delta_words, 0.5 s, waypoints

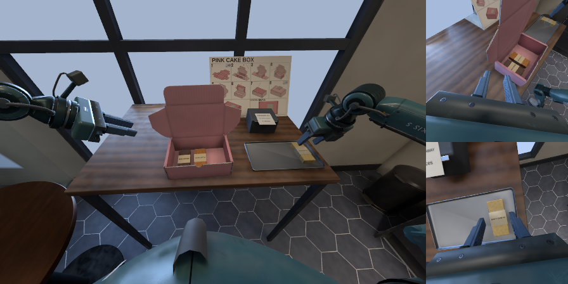R 355 352 394, -4 95 32, 100 1 10, 53. L -243 247 335, 57 65 50, 55 14 -82, 30. Base. Head -6 42. Camera 1262, 0 67 74, 100 0 0

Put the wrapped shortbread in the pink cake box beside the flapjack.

R right 1 down 46 near 4 cw 1 L right 0 B500500500
